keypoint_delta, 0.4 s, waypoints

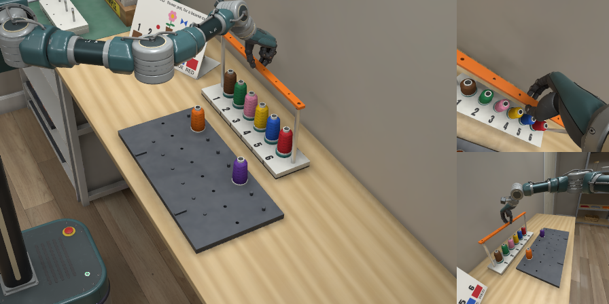R 114 1092 1626, 0 100 -1, 87 1 49, 18, tips 14 29 124, 24 62 125, 6 62 125, -10 43 56, -22 42 51. Base. Camera 2140, 2 67 75, 100 -2 0

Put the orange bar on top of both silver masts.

R502508499514501508487501493t502519494i499491498m500490496r500500500l500500500 B500500500
